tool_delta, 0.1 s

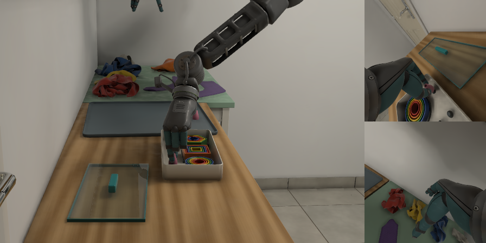R -147 98 2100, -1 100 -1, -99 -1 -11, 96, tips 15 -12 123, 21 106 124, 4 106 125, -13 107 122. L -12 396 1090, 0 100 0, 20 0 98, 5, tips 15 -30 124, 16 -57 126, 7 -45 64, -11 -42 57. Base. Camera 447, 1 27 96, 100 -2 0

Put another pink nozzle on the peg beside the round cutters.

R500500500 L500501516500500500495t501492498i501508498m500500500r500500500
